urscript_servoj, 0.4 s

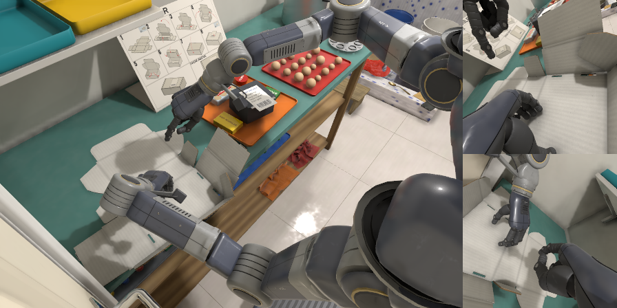R joints 24 86 -98 77 83 -39 -10, 588 -4 961, 21 -4 -98, 46 89 6, 0, tips 33 78 95, 29 109 122, 5 40 64, -10 37 59, -22 37 54. L joints 5 33 5 69 34 -89 -65, 546 155 838, -4 -4 -100, -50 86 -1, 63, tips 15 -8 125, 21 -86 125, 4 -86 125, -12 -87 122, -28 -89 109. Torso joints 604. Base. Camera 162 411 1544, 36 -54 -76, -82 -58 2
servoj([0.4231, 1.5005, -1.7156, 1.3466, 1.4428, -0.6882, -0.1795]) # right
rq_move(255) # right
set_thumb([0.033, 0.078, 0.095]) # right
set_index([0.029, 0.109, 0.122]) # right
set_middle([0.005, 0.040, 0.064]) # right
set_ring([-0.010, 0.037, 0.059]) # right
set_little([-0.022, 0.037, 0.054]) # right
servoj([0.0865, 0.5700, 0.0859, 1.2068, 0.5850, -1.5603, -1.1302]) # left
rq_move(88) # left
set_thumb([0.015, -0.008, 0.125]) # left
set_index([0.021, -0.086, 0.125]) # left
set_middle([0.004, -0.086, 0.125]) # left
set_ring([-0.012, -0.087, 0.122]) # left
set_little([-0.028, -0.089, 0.109]) # left
set_torso([0.604])
set_base([0.000, 0.000, 0.0000])

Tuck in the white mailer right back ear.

servoj([0.4198, 1.4994, -1.7141, 1.3393, 1.4478, -0.6904, -0.1861]) # right
set_thumb([0.031, 0.054, 0.116]) # right
set_index([0.027, 0.108, 0.123]) # right
set_middle([0.005, 0.039, 0.084]) # right
set_ring([-0.010, 0.038, 0.059]) # right
set_little([-0.022, 0.037, 0.055]) # right
servoj([0.0914, 0.5570, 0.0924, 1.1753, 0.5932, -1.5418, -1.1547]) # left
rq_move(77) # left
set_thumb([0.014, -0.005, 0.125]) # left
set_middle([0.004, -0.088, 0.126]) # left
set_torso([0.603])
set_base([0.000, 0.000, 0.0002])
